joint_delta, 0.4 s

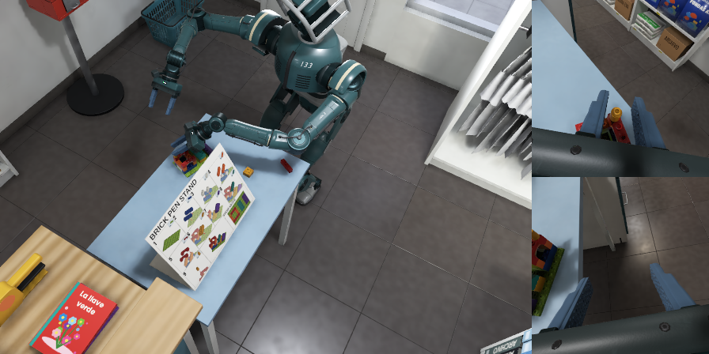R joints 60 72 -57 109 -114 54 24, 554 -329 116, 69 18 -70, 26 -97 0, 72. L joints 76 3 -76 68 -138 49 38, 648 -130 116, 67 -47 -57, -57 -82 0, 30. Torso joints 280. Base. Camera 1188 724 1447, -43 -33 -84, -66 75 5

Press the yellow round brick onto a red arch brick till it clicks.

R500500500500499501501500 L508569513630514564522502 B500500500
